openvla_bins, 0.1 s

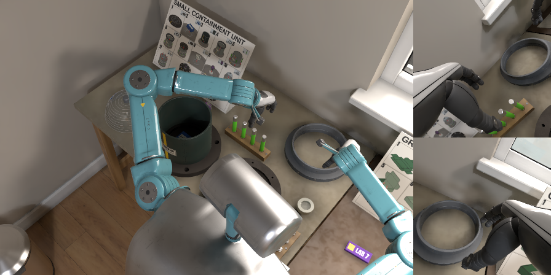R 420 65 1360, -21 36 91, 76 -52 38, 79, tips 15 0 124, 21 94 125, 4 94 125. L 179 -69 1372, -2 55 84, -73 57 -39, 79, tips 15 0 125, 21 -94 125, 4 -94 125. Base. Camera 2050, 0 -57 -82

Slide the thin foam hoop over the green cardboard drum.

141 128 140 130 125 126 212 128 128 128 128 128 128 128 128 128 141 128 141 121 132 123 212 128 128 128 128 128 128 128 128 128 128 128 128
